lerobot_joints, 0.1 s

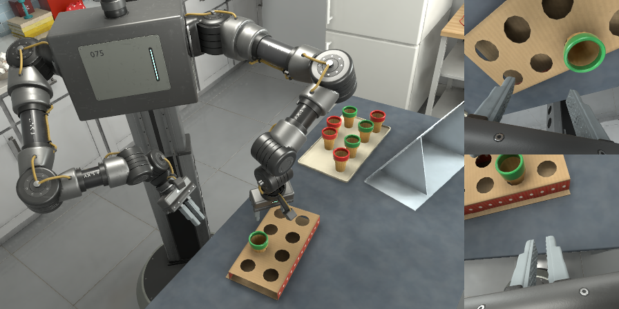R joints 59 1 -104 110 -48 -62 -62, 354 119 973, 38 49 -79, 79 -61 0, 13. L joints 87 45 -116 107 -69 5 158, 395 328 994, -28 -4 -96, 14 -99 0, 68. Torso joints 924. Base. Camera 1224 215 1905, -77 3 -63, 12 99 -11
{"right_j1.pos": 59.2, "right_j2.pos": 1.4, "right_j3.pos": -103.7, "right_j4.pos": 110.3, "right_j5.pos": -47.6, "right_j6.pos": -61.7, "right_j7.pos": -61.9, "right_grip.pos": 12, "left_j1.pos": 86.5, "left_j2.pos": 45.3, "left_j3.pos": -116.2, "left_j4.pos": 106.9, "left_j5.pos": -69.2, "left_j6.pos": 4.9, "left_j7.pos": 157.7, "left_grip.pos": 62, "t1.pos": 923.7, "forward.pos": 0.0, "left.pos": 0.0, "turn_left.pos": 0.0}

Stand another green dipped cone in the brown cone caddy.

{"right_j1.pos": 59.3, "right_j2.pos": 1.5, "right_j3.pos": -103.7, "right_j4.pos": 110.4, "right_j5.pos": -47.5, "right_j6.pos": -61.7, "right_j7.pos": -61.9, "right_grip.pos": 12, "left_j1.pos": 86.5, "left_j2.pos": 55.6, "left_j3.pos": -117.6, "left_j4.pos": 113.8, "left_j5.pos": -69.8, "left_j6.pos": 1.5, "left_j7.pos": 153.9, "left_grip.pos": 62, "t1.pos": 923.5, "forward.pos": 0.1, "left.pos": 0.0, "turn_left.pos": 0.0}
